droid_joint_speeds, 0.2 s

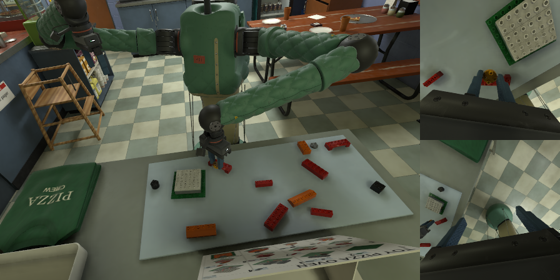R joints 115 65 -84 121 -65 108 -88, 577 -324 386, 0 0 -100, -52 -85 0, 110. L joints 106 41 -111 110 97 -76 33, 729 140 83, 0 0 -100, -55 -84 0, 31. Torso joints 576. Base. Camera 1290 279 715, -72 -20 -66, -20 98 -8

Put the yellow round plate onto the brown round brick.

[0.00, 0.00, 0.00, 0.01, -0.01, -0.01, 0.00, 0.00, -0.09, -0.41, 0.08, -0.24, 0.04, 0.02, 0.17, 0.81, 0.006, 0.000, 0.000, 0.00]
